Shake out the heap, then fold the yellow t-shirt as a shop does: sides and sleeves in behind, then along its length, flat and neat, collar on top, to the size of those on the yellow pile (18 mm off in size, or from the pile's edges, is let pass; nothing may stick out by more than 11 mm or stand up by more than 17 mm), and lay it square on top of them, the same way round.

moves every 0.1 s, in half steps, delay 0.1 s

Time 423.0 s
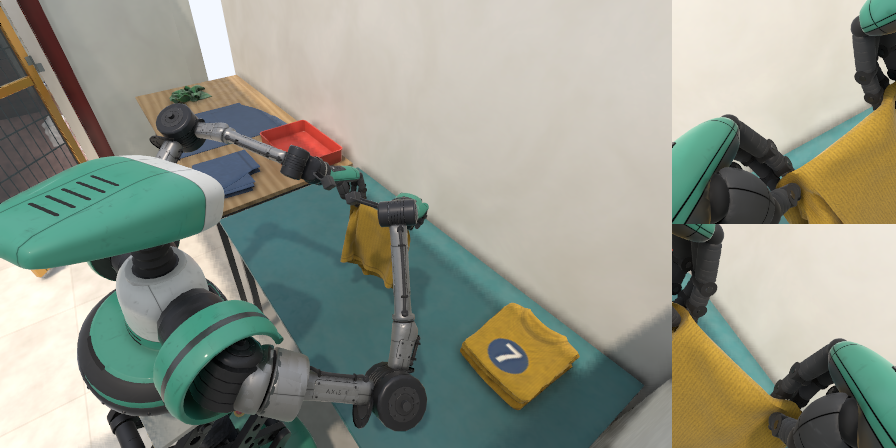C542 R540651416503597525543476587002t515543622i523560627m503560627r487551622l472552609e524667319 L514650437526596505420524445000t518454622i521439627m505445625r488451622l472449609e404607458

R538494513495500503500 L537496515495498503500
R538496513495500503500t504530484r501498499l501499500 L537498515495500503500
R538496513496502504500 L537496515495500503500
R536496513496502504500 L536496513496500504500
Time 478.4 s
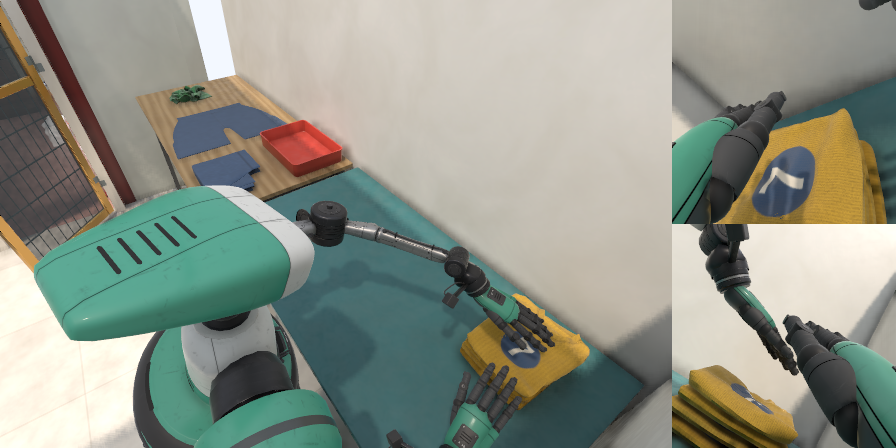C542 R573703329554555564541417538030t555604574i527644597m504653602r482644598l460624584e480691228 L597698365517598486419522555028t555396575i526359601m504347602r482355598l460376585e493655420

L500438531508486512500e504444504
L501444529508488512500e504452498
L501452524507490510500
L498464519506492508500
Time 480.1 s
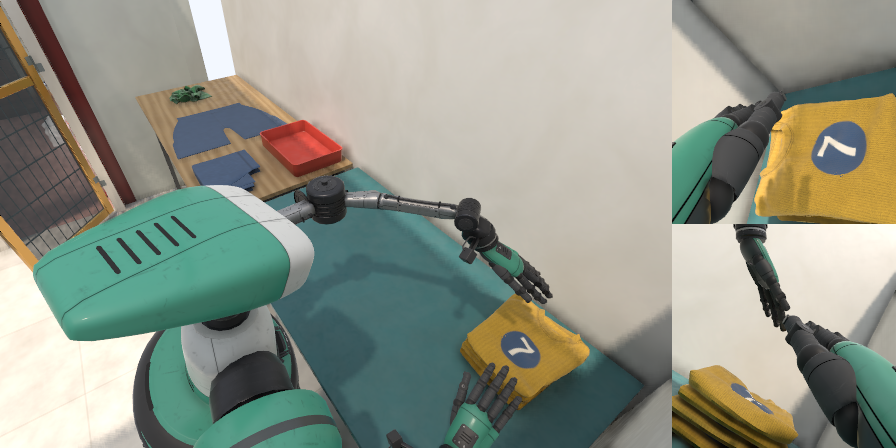C542 R573703329554555564541417538030t555604574i527644597m504653602r482644598l460624584e480691228 L594675384503600499409503542028t555396575i526359601m504347601r482355598l460376585e492637424

L487474554503496505500
L488476548503496505500
L489478541503498505500e495480507
L491484531503498505500e497480504
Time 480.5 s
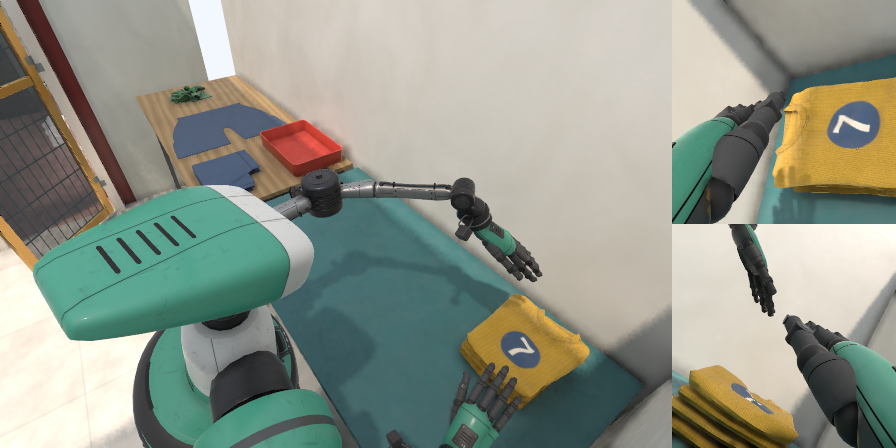C542 R573703329554555564541417538030t555604574i527644597m504653602r482644598l460624584e480691228 L592670394499600501408499539028t555396575i526359601m504347601r482355598l460376585e490636426

L495490525
L496494515501498502500
L496498506
hold
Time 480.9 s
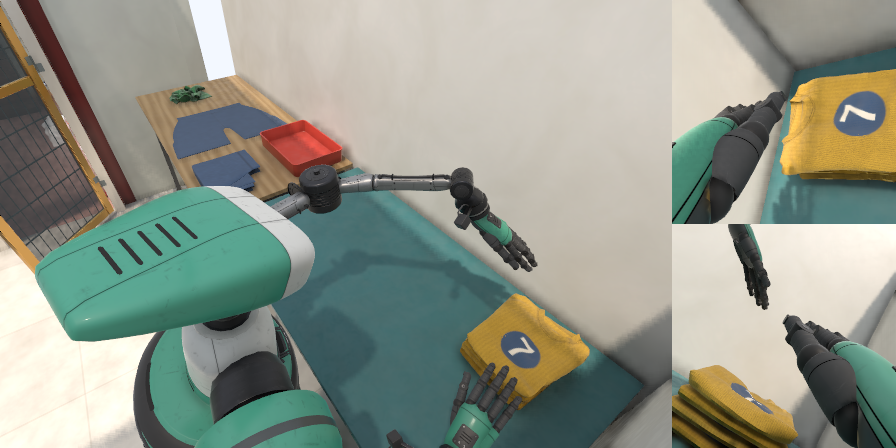C542 R573703329554555564541417538030t555604574i527644597m504653602r482644598l460624584e480691228 L591668398497600502408497538028t555396575i526359601m504347601r482355598l460376585e489633427

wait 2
Lt503502501i500498498m500500501l499499498
Lt519519511i499507506m500506507r501502502
Lt521547529i497518515m500518515r502510510l501502502
Lt499575543i496526519m500533519r503518515l505507508
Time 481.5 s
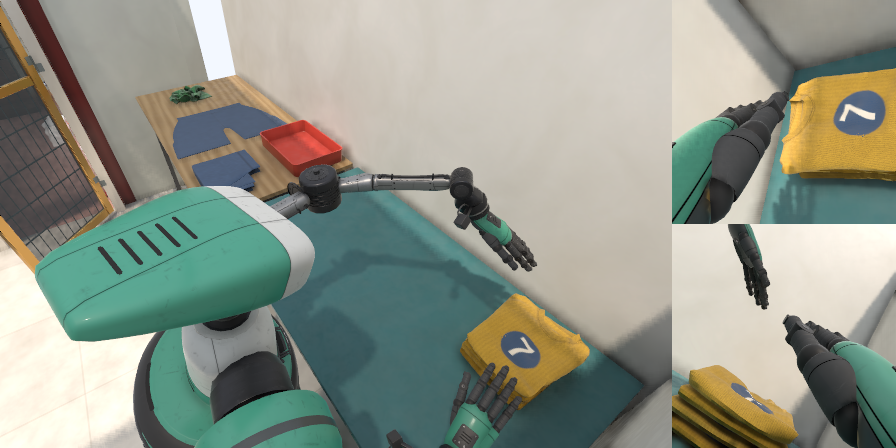C542 R573703329554555564541417538030t555604574i527644597m504653602r482644598l460624584e480691228 L591668398497600502408497538031t561401577i526360602m504348604r482356598l460377585e489633427

Lt456589539i496525516m500534516r504528518l510514513
Lt446570521m500524509r503520512l510514512
Lt459540504i499510504m500515503r502516507
Lt482519497r501510504l502505503
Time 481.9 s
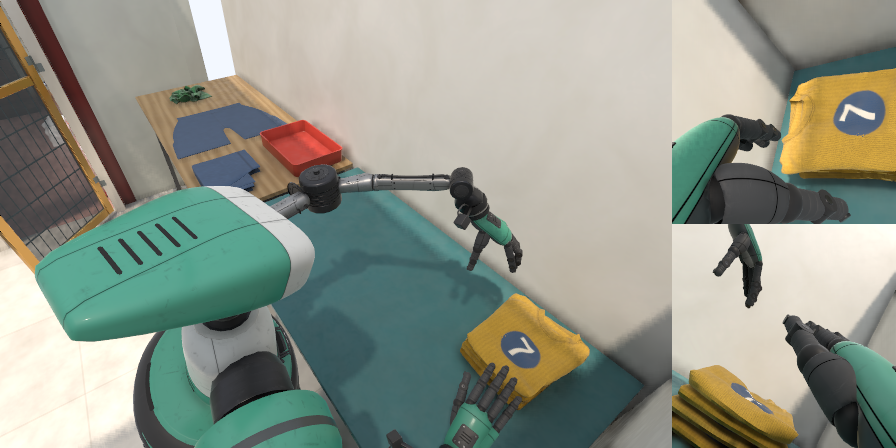C542 R573703329554555564541417538030t555604574i527644597m504653602r482644598l460624584e480691228 L591668398497600502408497538091t538494626i522390622m504386625r486383618l470391599e489633427

Lt490507498i500502501l501501501
Rt501500501
Rt513490506i499494506m500497503r501500500
Rt523464523i497484516m500488511r502494506l501499501
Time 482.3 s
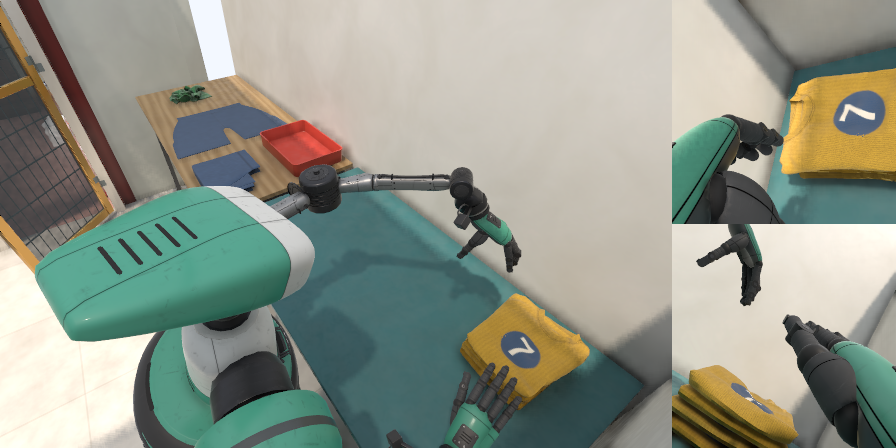C542 R573703329554555564541417538030t556604574i527644597m504653602r482644598l460624584e480691228 L591668398497600502408497538096t517512623i521394624m504394625r487392622l472395602e489633427

Rt511435539i495475520m500474518r503485513l504494508
Rt475414544i495469520m500463518r504472519l507491510
Rt445419528m500471512l510485513
Rt448447510m500482505r502484508l508489509
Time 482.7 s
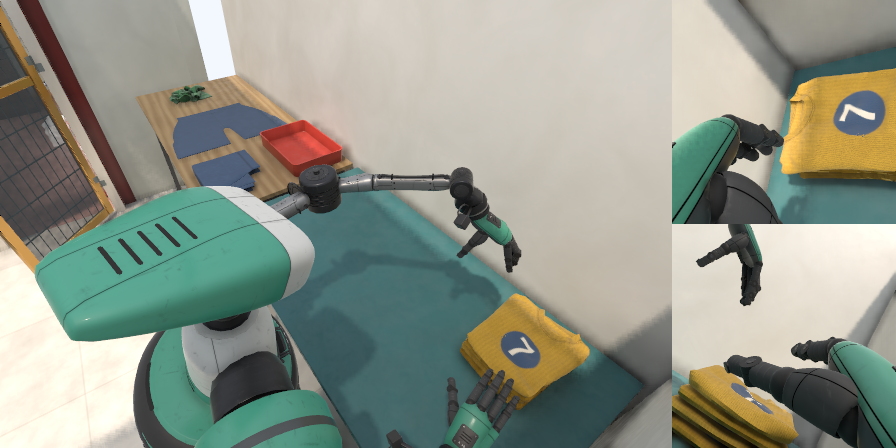C542 R573703329554555564541417538073t560527621i521612622m504620623r486623615l465616593e480691228 L591668398497600502408497538096t516512623i521394624m504394625r487393622l472395602e489633427

Rt472473498i500497501m500491501r501488505
Rt488490497l502496503
R500500500t494503500i500497501m500494500r501492502l501495503 L500502500t499497501i500503501m500504500r500504500l500503502
R504496504498500501500t496511501i500492501m500490500r500489500l501492505 L503504501499496498500t499492501i500509501m500509500r500509500l500507504
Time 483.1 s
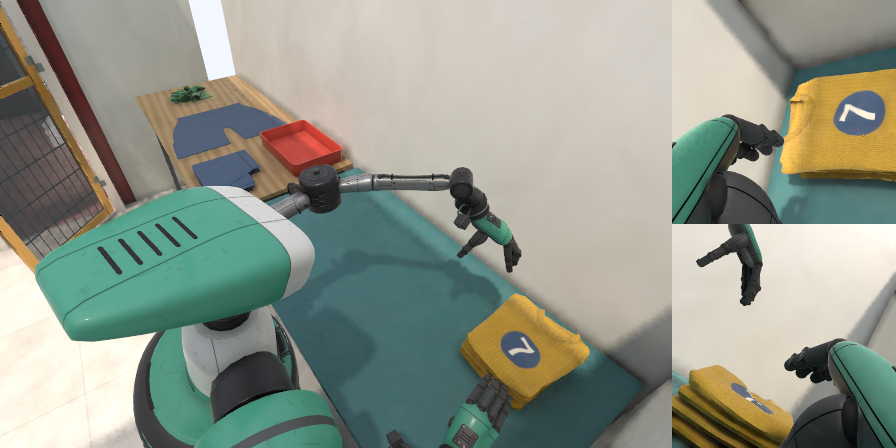C542 R573703329554555564541417538096t519489624i521606624m504607625r487608621l471607601e480691228 L591668398497600502408497538096t516512623i521394624m504394625r487393622l472395602e489633427

R513492512497502504500t498515501i500487501m500487500r500488500l501491505 L505508502499494498500t499489501i500511501m500512500r500511500l500509504
R520486517494502505500t499513500i500487500m500488500r500488500 L507512505498490496500t500488500i500512500m500512500r500511500l501509504
R525482523492502506500t499511500i500489500m500488500r500487500l501493503 L510514506499486494500t500489500i500511500m500512500r500511500l501508503
R534476528489504510500t500511500i500488500m500488500r500488500l500490503 L513518507498482492500t500489500i500511500m500512500r500511500l500509502
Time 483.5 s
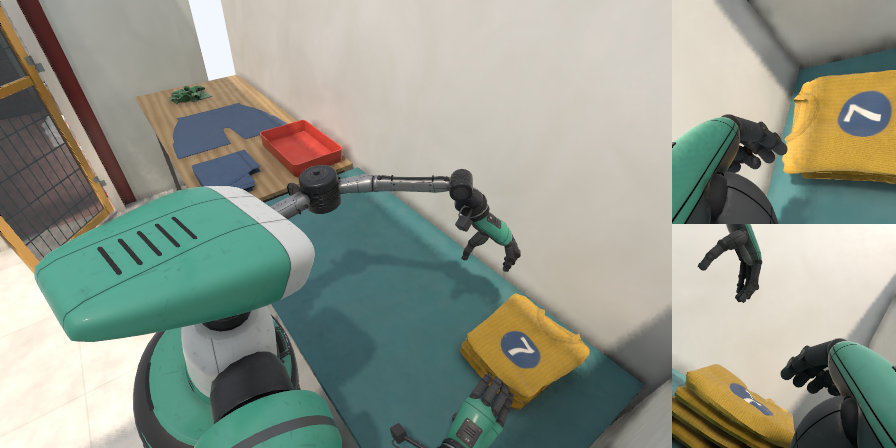C542 R575701331553558562544419539074t515504625i521592625m504593625r487595622l472597606e481694231 L592669399499600501406498534079t515500625i521407626m504406625r488405622l472405607e489634428

R540474531487506511500t500505500i500488500m500488500r500488500l500489502 L515520508498478492500t500487500i500511500m500512500r500511500l500509502
R545474531487506511500t500504500i500495500m500495500r500495500 L515522508498476492500t500494500i500501500m500501500r500506500
R546476530487504511500t500503500i500496500m500495500r500495500l500495500 L514522506498478492500t501483498i500507499m500503499r500506500l500506500
R550478529487504511500l500495500 L514522506498478492500t500499500i500504500m500503500
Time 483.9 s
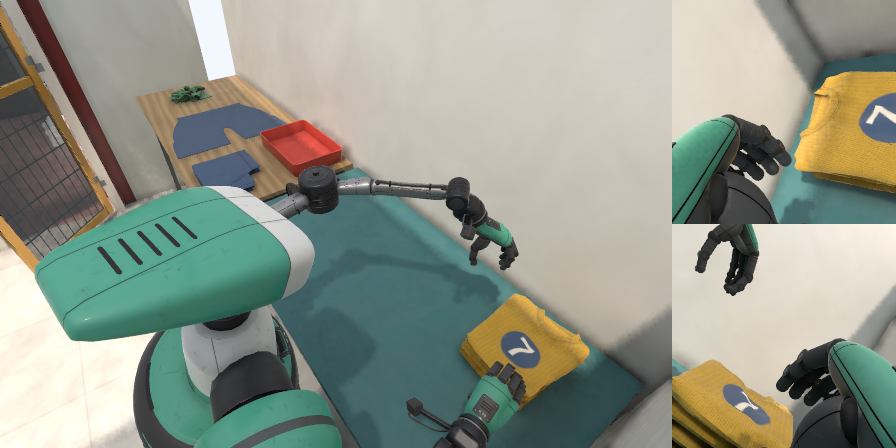C542 R584696337550567555551426544052t515513625i521579625m504580625r488580622l473584609e489702243 L595673400504600500402504519053t515487625i521419626m504419625r488418622l473415609e488635429

R552482528487506511500t500499500i500499500m499500500 L514522506500478491500t500496500i500504500m500503500r500503500
R552484528489506510500t501508499i500495500m500498500l500498500 L513524504499478489500t501485497i500510499m500507499
R554486527487506511500t500502500i500499500m500499500 L513524504497478490500t500502500i500501500m500501500
R557488525487506511500t500507499i500497500m500497500 L513524504499480494500i500498500e505496493
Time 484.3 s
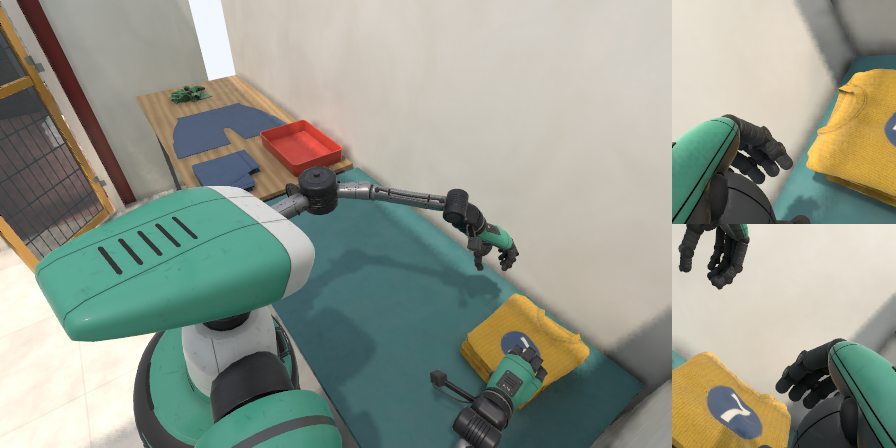C542 R596691344545577545559436549044t515518624i521575625m504577625r488578622l472580609e507703256 L599678402512599500401512500032t516473623i521428625m504424624r488421622l472420609e488636429

R561490523487508511500t500498500i500502500m500501500 L513522504502482495500
R563492522486508512500m500501500 L513520503502484495500
R567492522487508513500 L513524503502484495500
R569492522487508513500 L513524503502484495500
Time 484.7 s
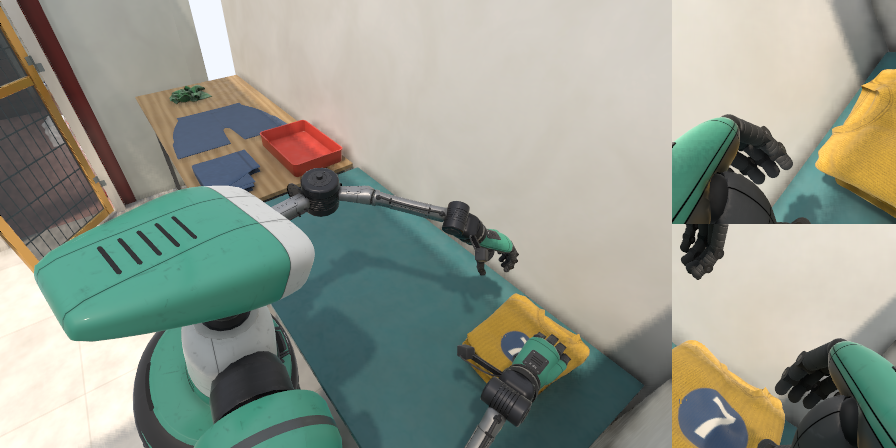C542 R608689348540584536566446552044t515518624i521576625m504577625r488578622l472580609e518700264 L602682403516599502402516488045t515483624i521423625m504422625r488422622l472420609e489636428

R568496520486508512500 L513524503501484493500
R565498519486508512500 L513524503501482493500
R563500515487508511500 L514522502502484495500
R563504509489506510500 L517522503501484497500
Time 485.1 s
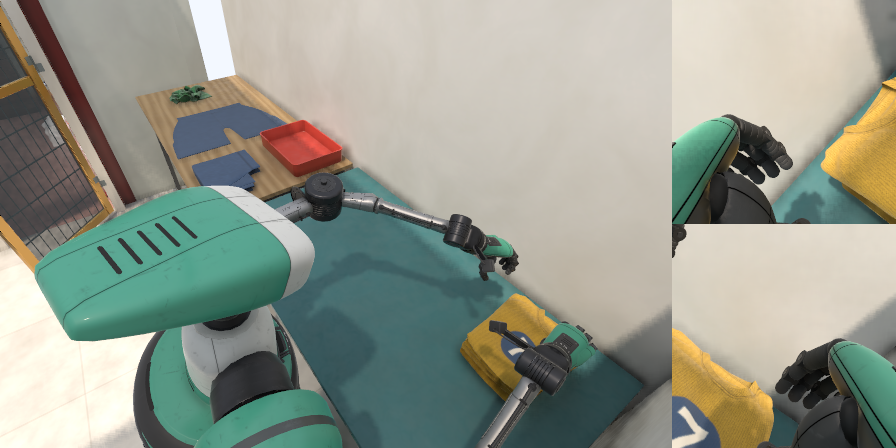C542 R622688352533591525574459553045t515517624i521577625m504577625r488578622l472580609e531691276 L605686403521598505405521476046t515483624i521423625m504422625r488422622l472420609e491638425

R563510500492506511500 L518526504501484497500
R563518491494506510500 L518526504502484495500
R562526485495508507500 L518524504502486495500
R555526484495506507500 L518522504503488496500
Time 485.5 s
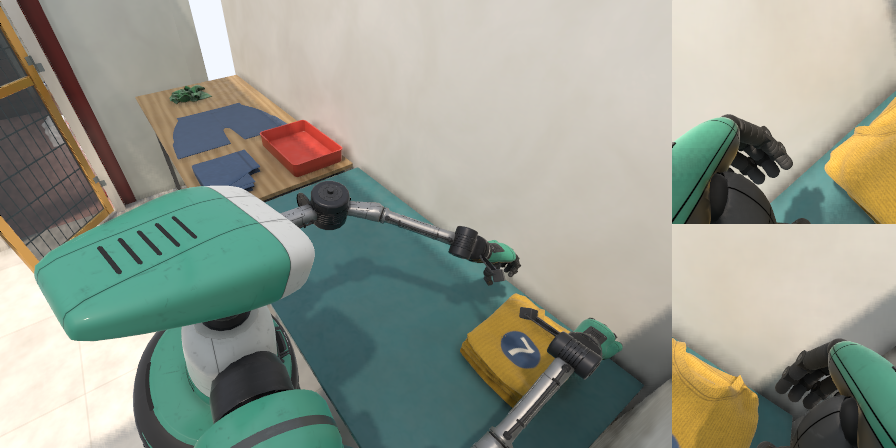C542 R637690352525595516580470551045t515517624i521577625m504577625r488578622l472580609e541678286 L610692405523597509410525464046t515484624i521423625m504422625r488422622l472420609e496642419

R546524484496504506500 L515518504503490496500
R533520486497504504500 L510514502501492497500
R521516489 L507512501502494499500
R511508495498502501500 L504506503
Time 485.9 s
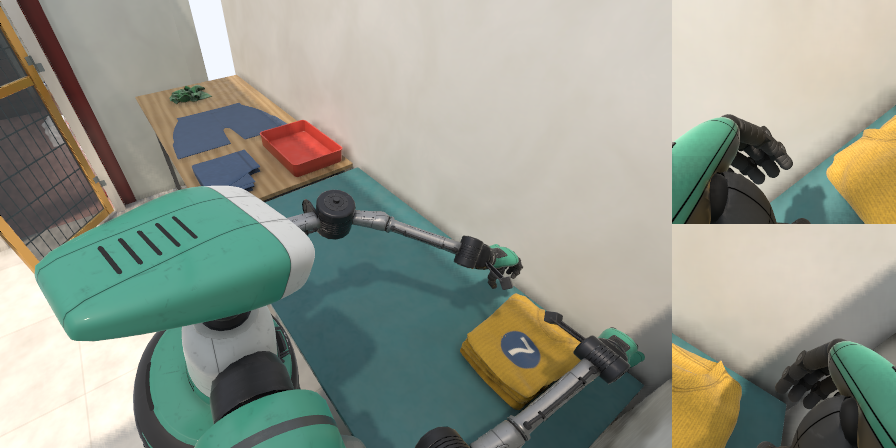C542 R646694349521597513583475550045t515517624i521577625m504577625r488578622l472580609e543673290 L613695405524596511413527458046t515484624i521423625m504422625r488422622l472420609e498644415

hold
hold
hold
R503506501501500497500t500503500i500497500m500497500r500497500l500496500 L503506501499500498500t500497500i500503500m500503500r500504500l500504500
